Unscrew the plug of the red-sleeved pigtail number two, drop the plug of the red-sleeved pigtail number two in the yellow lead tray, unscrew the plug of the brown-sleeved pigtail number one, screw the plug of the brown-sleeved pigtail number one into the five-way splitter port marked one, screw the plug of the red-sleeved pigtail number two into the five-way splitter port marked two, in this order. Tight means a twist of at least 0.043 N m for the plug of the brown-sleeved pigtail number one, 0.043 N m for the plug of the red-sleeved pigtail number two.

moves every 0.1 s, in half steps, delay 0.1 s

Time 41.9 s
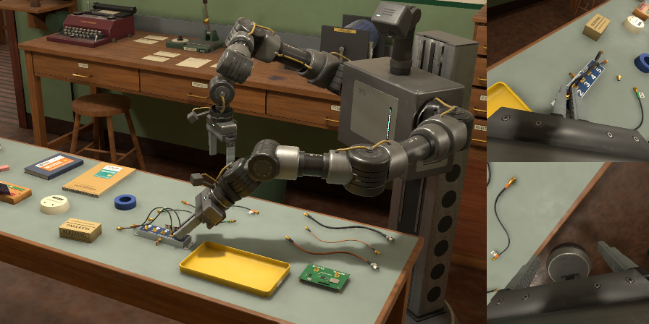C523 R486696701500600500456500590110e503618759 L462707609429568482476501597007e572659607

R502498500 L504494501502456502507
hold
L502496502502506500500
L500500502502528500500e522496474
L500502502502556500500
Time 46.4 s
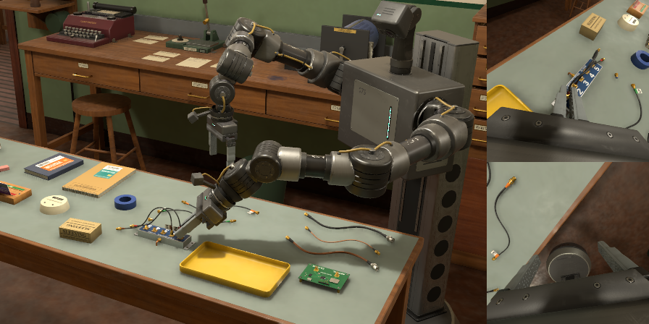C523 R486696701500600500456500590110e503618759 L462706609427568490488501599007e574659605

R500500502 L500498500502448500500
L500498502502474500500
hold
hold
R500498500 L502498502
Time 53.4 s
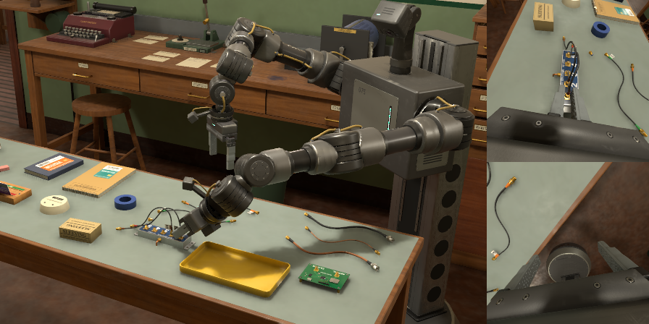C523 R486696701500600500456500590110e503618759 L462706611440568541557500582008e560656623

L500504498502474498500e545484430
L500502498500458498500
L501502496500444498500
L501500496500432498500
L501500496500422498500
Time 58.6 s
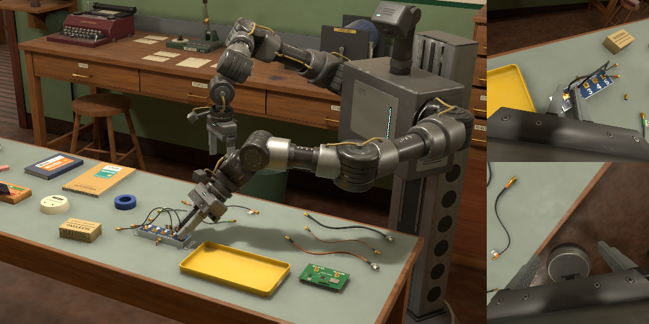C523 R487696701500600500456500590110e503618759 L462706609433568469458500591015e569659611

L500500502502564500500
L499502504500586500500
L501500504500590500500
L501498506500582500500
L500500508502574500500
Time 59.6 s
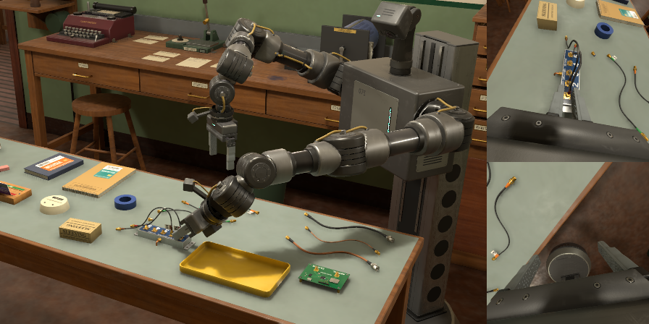C523 R486696701500600500456500590110e503618759 L462707610438568540554500584013e561655621

L500502500502480500500e539484443
L500500498500464500500
L500500498500448498500
L501498496500436498500
R498502500 L501498496502428500500
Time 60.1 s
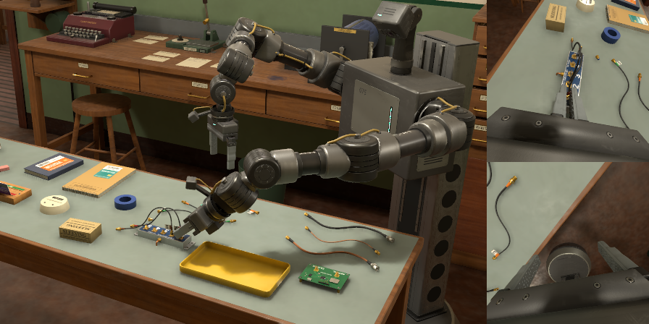C523 R487696701500600500456500590110e503618759 L462707610432568527537500593007e570655610

L501498496502416500500
L501498496502410500500
L502496498502422500500
L502496500502444500510
R502498500 L502496502504470501508
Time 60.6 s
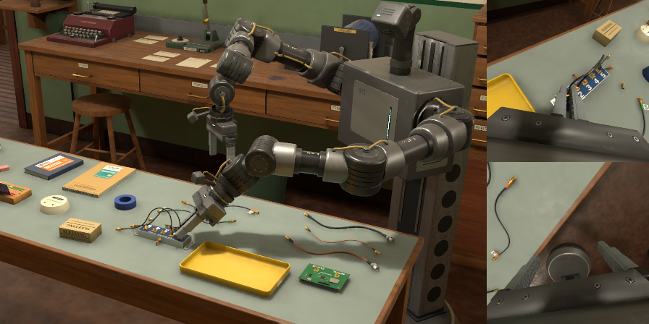C523 R486697701500600500456500590110e503618759 L462707609430568477470501595007e571659608

L502496502504494501500
L500500502502518500500
L500502502500542500500
L500502502500570500500
L501500504500590500500e534490464
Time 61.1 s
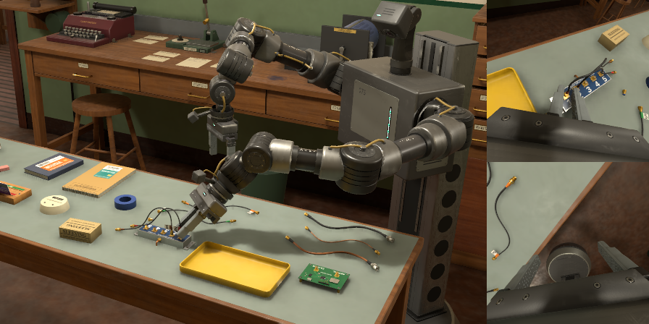C523 R486696701500600500456500590110e503618759 L462706609429568481475500597015e573660607

L501500504500588500500
L501498506500578500500
L501502506502570500500
L501502506502558500500
L500498502502544502500e433492594
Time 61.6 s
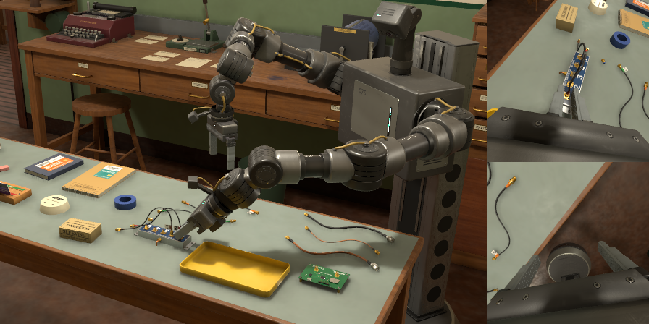C523 R486696701500600500456500590110e503618759 L462707610433569529540500592015e566655614

L500492502500532502485
L502494502500520500500
L502500500500502500500e509496488
L500502498502480500500e539484441
L500502498500462500500
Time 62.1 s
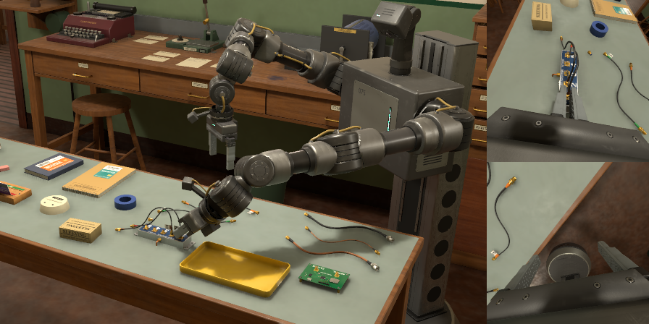C523 R486696701500600500456500590110e503618759 L462706611439568541556500583007e561655622

L500502498500446498500
L501500496500434498500
L501498496502424498500e538520457
L501498496502412500500
L503498496502410500500
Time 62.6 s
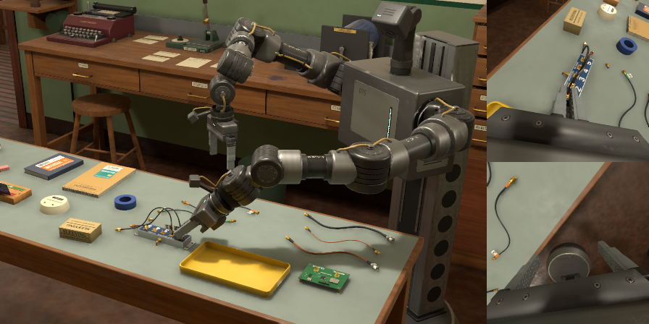C523 R486696701500600500456500590110e503618759 L462706609427568504506500600007e574658605

L502498498502422500500
L502498500502446500500e463494541
L502498502502472500500
L502498502502490500500
hold
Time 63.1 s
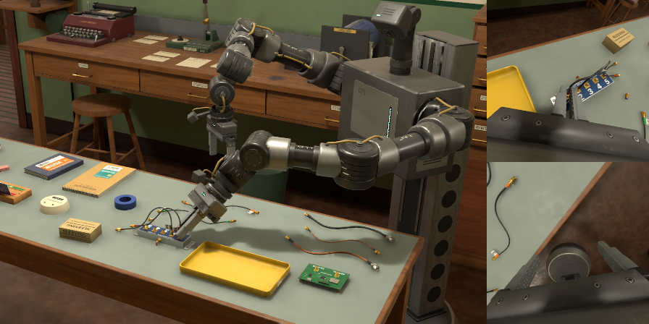C523 R486696700500600500456500590110e503618759 L462706609433568469458501591007e568658612

hold
hold
hold
hold
L502498502500500500510
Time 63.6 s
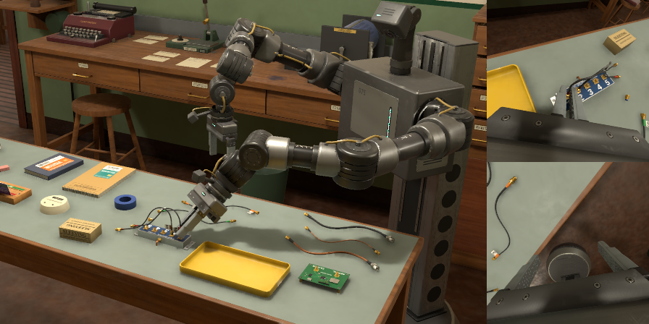C523 R486696700500600500456500590110e503618759 L462706609434568469458500591007e568658612

L502498502500504500508
L501498504500518500500
L500498502502540500500
L500502502502566500500
L502500502500588500500
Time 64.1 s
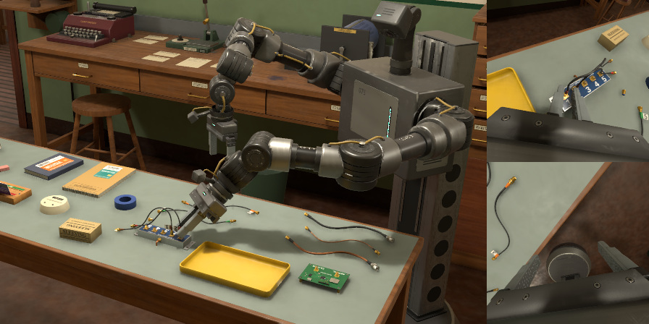C523 R486696701500600500456500590110e503618759 L462706609431568477469500595015e570658609

L501500504500590500500
L501498504500582500500
L501502506500574500500
L501500504502560502500e437478577
L501498504502548502485e437494587
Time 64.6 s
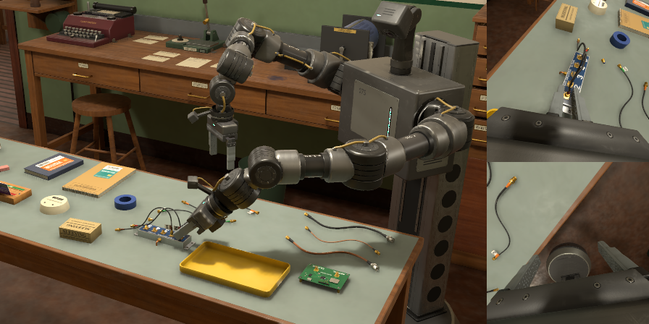C523 R486696700500600500456500590110e503618759 L462707610434569530541500591015e566655614

L502492502500532500500
hold
L500498500500492500500e514492481
L500498500502472502500
L500498498500456500500
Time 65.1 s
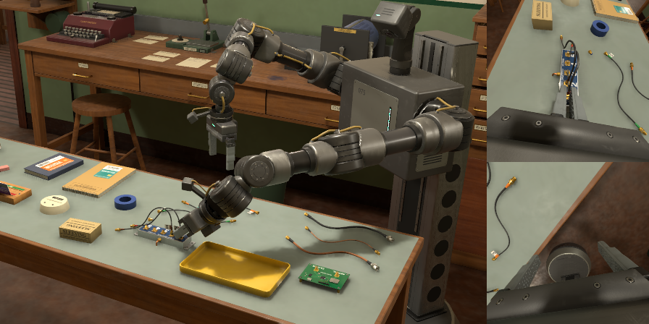C523 R486696700500600500456500590110e503618759 L462707611439568540555500584007e562655621

L500498498500444498500
L501496496500434500500
L501496496502424500500e532520466
L501496496502410500500
L501494496502412500500
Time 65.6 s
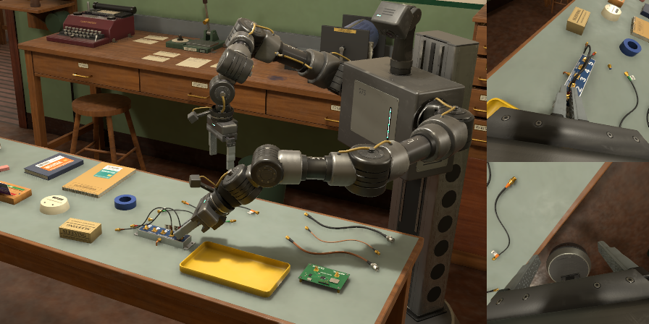C523 R486696701500600500456500590110e503618759 L462707609427569500501501600007e574659605

L502494498502428502500
L502494500504456503510
R502498500 L502494502504478503508
L501494504502504500500
L501496504502528500500
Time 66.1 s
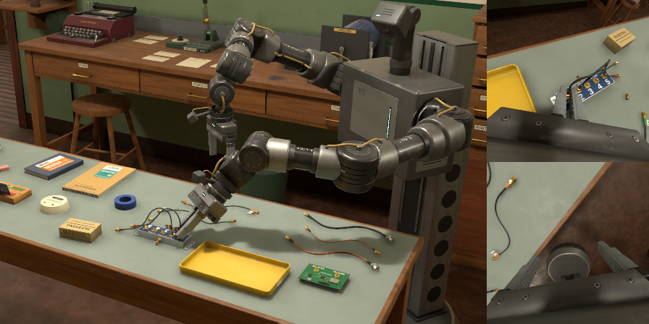C523 R486696700500600500456500590110e503618759 L462707609434568469458500591008e568660612

L500502502500556500500
L500504502500580500500
L499502504500590500500
L501500504502586500500
L501498506502576500500
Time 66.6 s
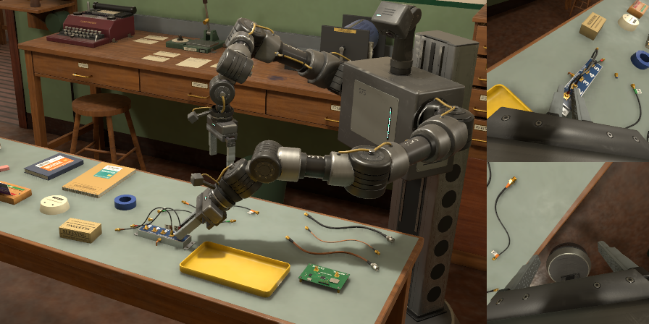C523 R486696700500600500456500590110e503618759 L462707609427569502503500600015e574660605

L503500507500564500500e446468564
L501502504500550500500e433476588
L500498502502540502485
L502492502500528502500
hold
